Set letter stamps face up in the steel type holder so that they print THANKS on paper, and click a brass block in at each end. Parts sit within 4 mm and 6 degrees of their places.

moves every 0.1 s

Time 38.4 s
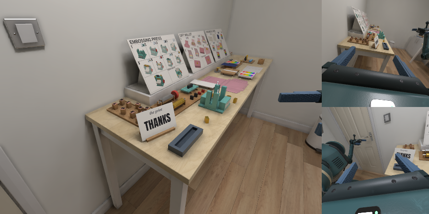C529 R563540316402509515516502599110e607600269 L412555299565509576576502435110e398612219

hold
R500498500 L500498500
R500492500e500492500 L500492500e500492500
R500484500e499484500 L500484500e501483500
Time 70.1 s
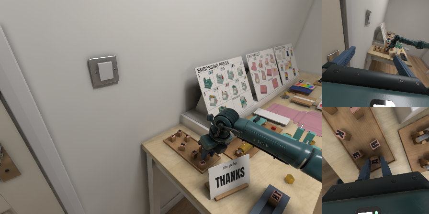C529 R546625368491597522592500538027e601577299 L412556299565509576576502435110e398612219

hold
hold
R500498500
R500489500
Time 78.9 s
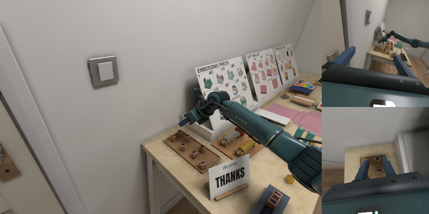C529 R524608402453576545570500572040e584575311 L412556299565509576576502435110e398612219

R491525511503489503500
R496520505501495502500
R500511502500498501500
hold
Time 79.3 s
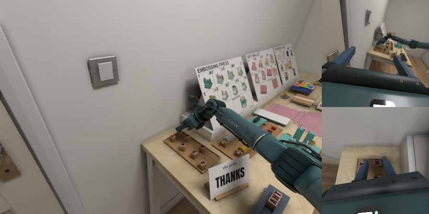C529 R521616406446573541561500579040e577578312 L412556299565509576576502435110e398612219

hold
R500500500
R500501500500500500488
R496508503
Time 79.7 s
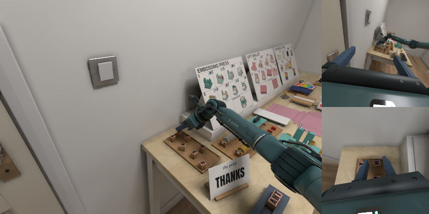C529 R521616406446573541561500579036e577578312 L412556299565509576576502435110e398612219

R492516506501501499500
R494518505
R498517502
R500511500
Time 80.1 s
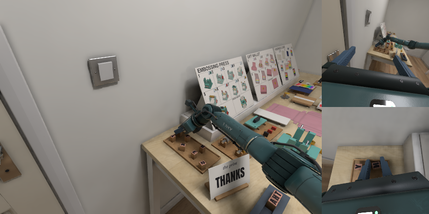C529 R519624408447573542561499579028e572579313 L412556299565509576576502435110e398612219

hold
R500501500
R501501500500500500484
hold
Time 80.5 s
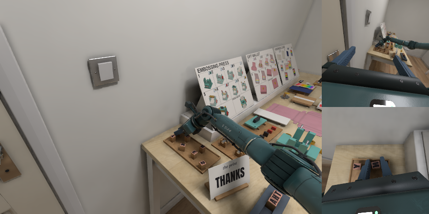C529 R519625408447573542561499579024e572580313 L412556299565509576576502435110e398612219

R500500500
hold
R500499500
R499491499
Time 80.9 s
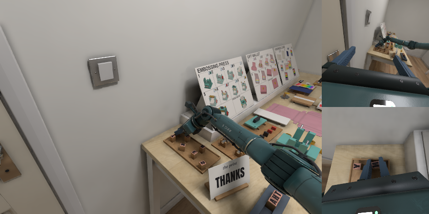C529 R519624407447573542561499579021e572580313 L412556299565509576576502435110e398612219

R499481498
R496469493500496500500
R491460485499491500500
R484463475499487500500
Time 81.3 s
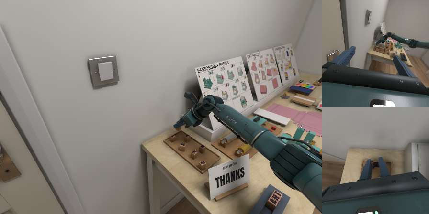C529 R516610403443573537555499584021e576576313 L412556299565509576576502435110e398612219

R479473466500484500500
R477483460500482500500
R475491457499482501500
R474495456499482501500
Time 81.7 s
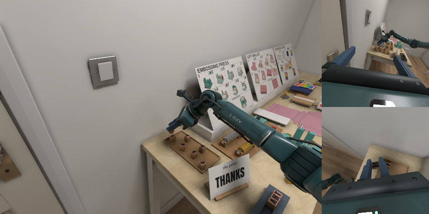C529 R506603385435573522531499595021e582576311 L412556299565509576576502435110e398612219

R474497455499482500500
R475497455499482500500
R475498455500482500500
R475498456500482500500
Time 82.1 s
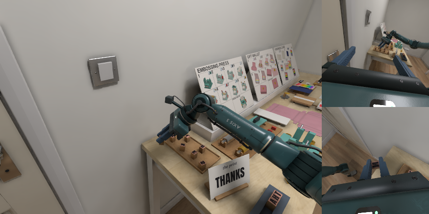C529 R495602365432574504505499600021e583578310 L412556299565509576576502435110e398612219

R475497456499482500500
R475497456499482500500
R475497455499482501500
R476497456500482501500
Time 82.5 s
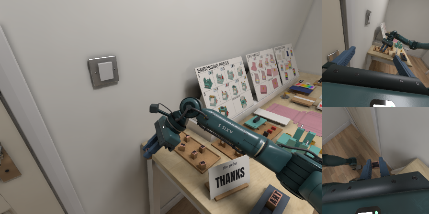C529 R484601346434573485478500597021e579580310 L412556299565509576576502435110e398612219

R477497456500482500500
R477497457499484500500
R478497459499486500500
R483497469500489500500
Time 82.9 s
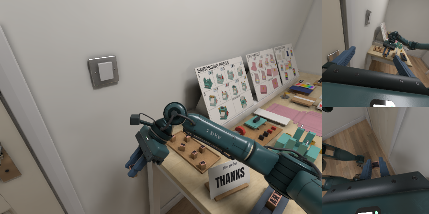C529 R474600327439573470456500590021e573581312 L412556299565509576576502435110e398612219

R489498480500493500500
R495499491500497500500
R499500497500499500500
hold
hold
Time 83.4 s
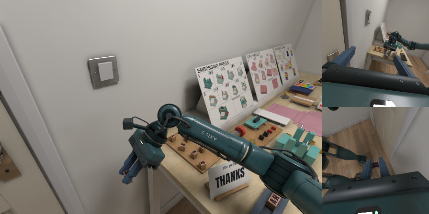C529 R472599323441574467452500587021e571582312 L412556299565509576576502435110e398612219

R500500501
B499498501
B497494502
B495490503
B493486504
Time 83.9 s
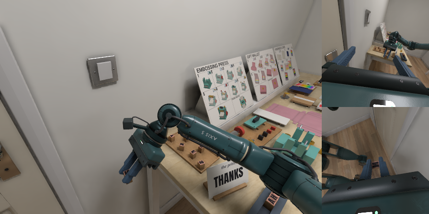C529 R472599324441574467452500587021e571582312 L412556299565509576576502435110e398612219

B491481505
B489477506
B487474507
B485472508
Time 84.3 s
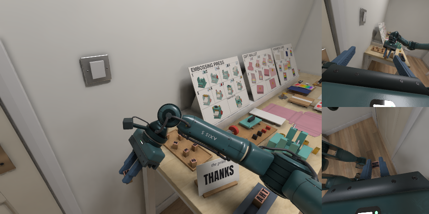C529 R472599324441574467452500588021e571582312 L412556299565509576576502435110e398612219

B484469509
B483466510
B483465510
B482464510
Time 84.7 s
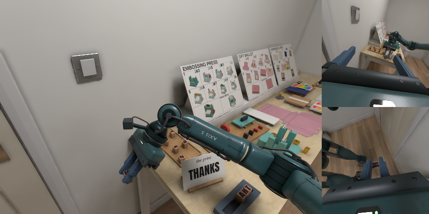C529 R472599324441574467452500588021e570582312 L412556299565509576576502435110e398612219

B482463510
B482462511
B482463511
B482464510
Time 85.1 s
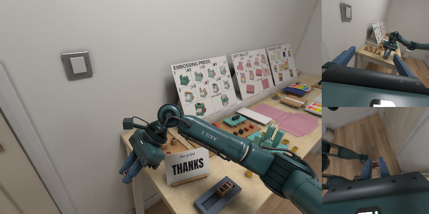C529 R472599324441573467452500588021e570582312 L412556299565509576576502435110e398612219

B482465510
B483467509
B485469509
B487472508
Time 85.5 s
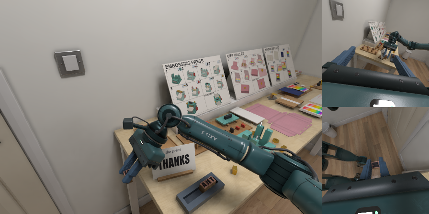C529 R472599324441573467452500588021e570582312 L412556299565509576576502435110e398612219

B488476507
B489479506
B491482505
B493487504
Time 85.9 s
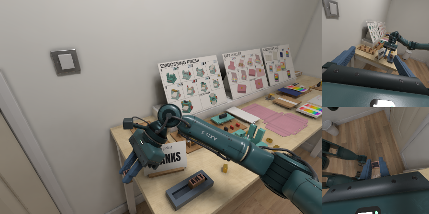C529 R472599324441574467452500588021e570582312 L412556299565509576576502435110e398612219

B496491502
B498495501
B499497501
B500495501
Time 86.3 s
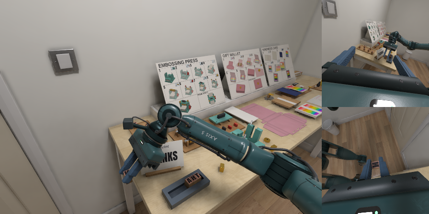C529 R472599324441573467452500588021e571582312 L412556299565509576576502435110e398612218

B501490501
B501484501
B501478502
B501474503
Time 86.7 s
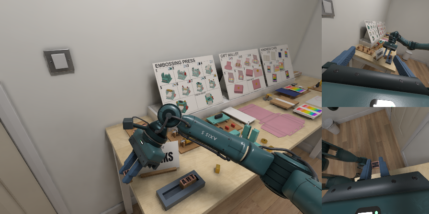C529 R472599324441574467452500588021e571582312 L412556299565509576576502435110e398612219

B501471503
B502468503
B502466504
B502464504
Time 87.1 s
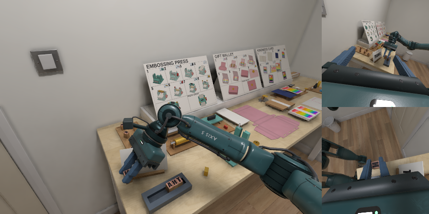C529 R472599324441574467452500588021e571582312 L412556299565509576576502435110e398612219

B502464504
B502466504
B502468503
B502470503
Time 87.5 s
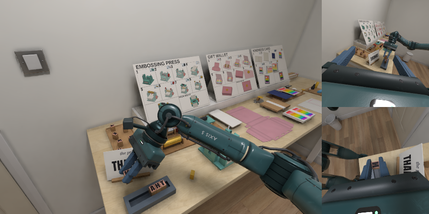C529 R472599324441574467452500588021e571582312 L412556299565509576576502435110e398612219

B501472503
B501476503
B501481502
B501487501
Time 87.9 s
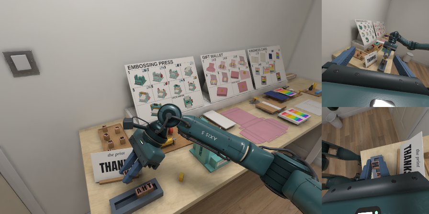C529 R472599324441573467452500588021e570582312 L412556299565509576576502435110e398612219

B501493500
hold
hold
hold
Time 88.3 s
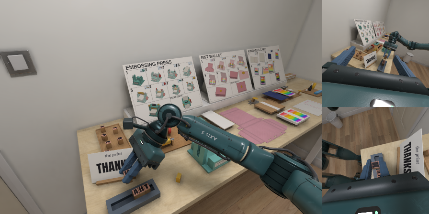C529 R472599324441574467452500588021e571582312 L412556299565509576576502435110e398612219

hold
hold
R500507500
R500516499
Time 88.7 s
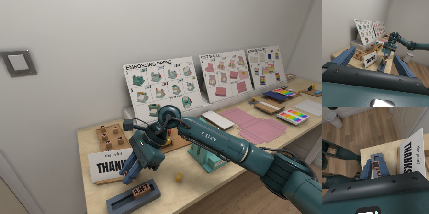C529 R472601324441574467452500587021e571582312 L412556299565509576576502435110e398612219

R500526499
R500531499
R500525500
R501516500500499500500
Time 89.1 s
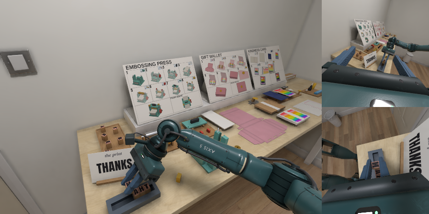C529 R472612324441573467451500587021e571587309 L412556299565509576576502435110e398612219

R501508500
hold
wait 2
R499500499
R497501498
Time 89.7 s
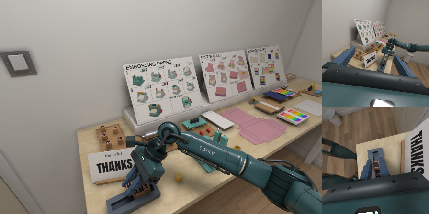C529 R472614323441573467451500587021e571588309 L412556299565509576576502435110e398612219

R496502498
R498504500
R500505500
R501506500
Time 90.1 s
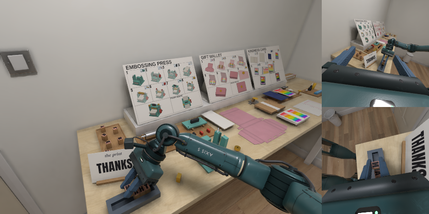C529 R471615323441573467451500587021e570588308 L412556299565509576576502435110e398612219

R501506500
R500506501
R500506501
R501506500
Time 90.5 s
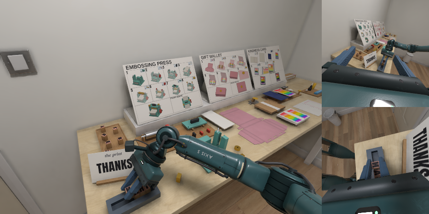C529 R471618323441573467451500587021e571589308 L412556299565509576576502435110e398612219

R501506500
R501505500
R501505500
R501506501
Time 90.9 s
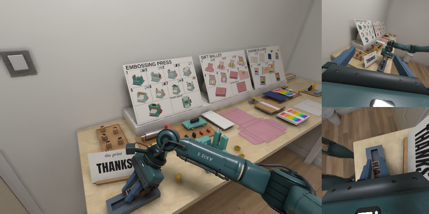C529 R472620323441573467451500587021e571590307 L412556299565509576576502435110e398612219

R500506501
R500506500
R500506500
R500505501
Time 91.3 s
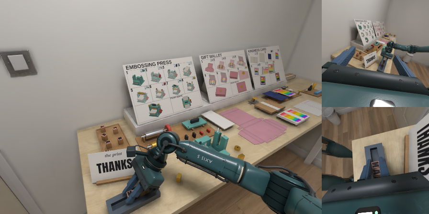C529 R472623323441573467451500587021e571591307 L412556299565509576576502435110e398612219

R500503500
hold
hold
R500501500500500500515
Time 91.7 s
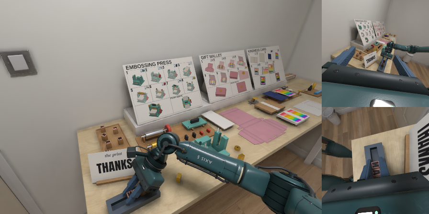C529 R472623323441573467451500587021e571591306 L412556299565509576576502435110e398612219

R500501501500500500509
R500501501
R500501500
R500499500 L500501502500500500460
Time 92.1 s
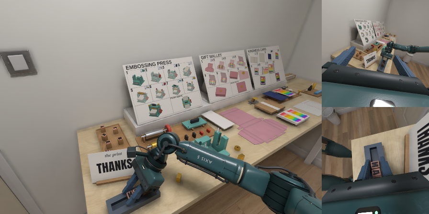C529 R472623324441573467451500587030e571591306 L412556299565509576576502435110e398612219

R500491500 L502506510499499502460
R503481500500501500500 L504512521497499504460
R512473501500505499500 L506519533495498505460
R522469502500509499510 L508525542494497506460
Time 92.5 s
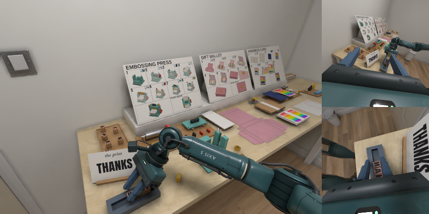C529 R474616324440574469454500589030e574588307 L414561308563515576577503436082e396610221

R531471502501511499500 L509528546493497507460
R536476501501512499500 L509528547493496508467
R538477502500512498500 L508527547492496507500
R538478502500511498500 L508527546492496507500e493492531
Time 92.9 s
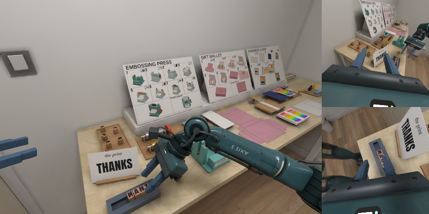C529 R489605324437575481471500596040e590583304 L417573329557530577579504439046e390606230

R536480502500511498500 L508528546492496507500
R533482501500510499500 L509527546492496506500
R525486500500506499500 L508527546492496506500
R515491500500503499500 L508527546492496506500
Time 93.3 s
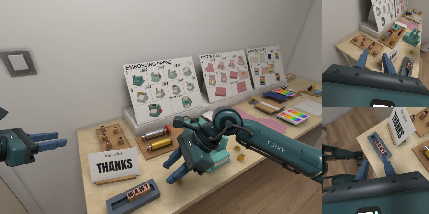C529 R504597325436577490484499599040e603577298 L421584349549544575582505443040e390603246

R506496501499501500500 L508527547491496505500
L509527547491496505500e518493543
L509527546491496505500e521492542
L509527545491496505500e522489541
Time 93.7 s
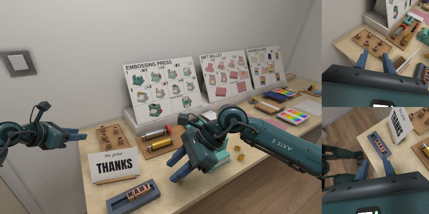C529 R505596325436577490485500599040e604576297 L424597370542557570585503447040e397599264

L508528545491496504500e524485541
L508528544491496504500e526482540
L508530541491496504500
L507530535492496503500
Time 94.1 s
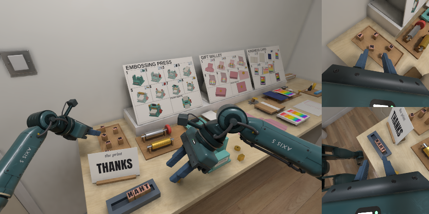C529 R505596325436577490485500599040e604577297 L428609389534569563587501451040e408592281

L504524523495497502500
L502516512
L501508505499499500500
hold
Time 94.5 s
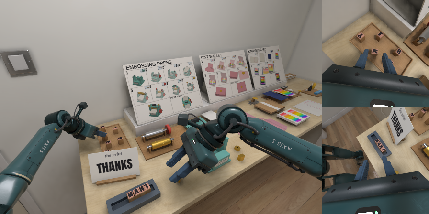C529 R505596325436577490485500599040e604577297 L429617396532573561589500454040e414587288

hold
L501501501500500500488
L503507506
L506512511
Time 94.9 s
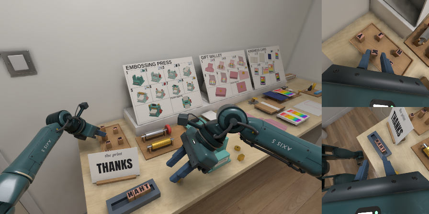C529 R505596325436577490485500599040e604577297 L429618397532573560589500454028e415587289

L505515508
L501516502
L499511500
hold
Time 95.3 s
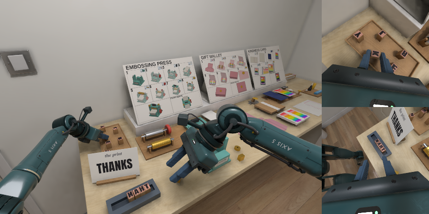C529 R505596325436577490485500599040e604577297 L431625399532573560589499454028e418586291

L500500500500501501500
L500500500500501501484
L500500500500500500500
hold
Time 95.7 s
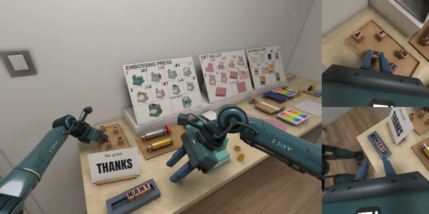C529 R505596325436577490485500599040e604577297 L431625399532573560588500453021e418585291

hold
L500498500
L500490500
L500479499
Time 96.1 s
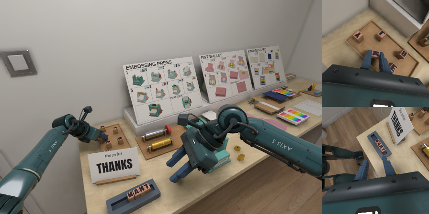C529 R505596325436577490485500599040e604577297 L431623399532573560588500453021e417585291

L502466497500502500500
L505456494500504500500
L508453487500506500500e491496499
L512457479500507500500
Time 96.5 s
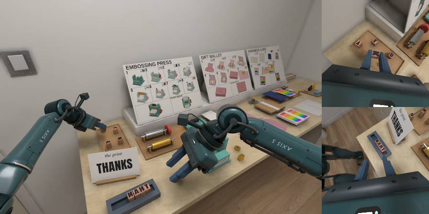C529 R505596325436577490485500599040e604577297 L433605396535573559586500449021e413583290

L516466470499508499500
L520475463499508499500
L523485458500508499500
L525493455500508500500e491520480
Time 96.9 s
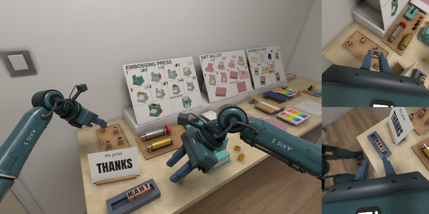C529 R505596325436577490485500599040e604576297 L441593380541573555580501440021e407588284

L526497454499508500500e494520481
L525498454499509499500e494517482
L525498454499509499500e494515482
L525497454499508499500e495513483
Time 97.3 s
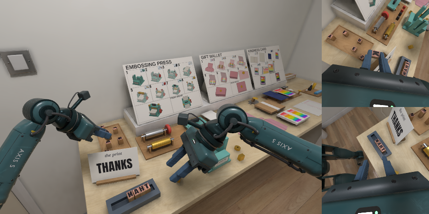C529 R505596325436577490485500599040e604576297 L452591360547573549572501430021e404595276

L525498454499508499500e497512484
L525499454499508499500e498512485
L525501454500508500500e499512484
L524506455500509500500e500513483
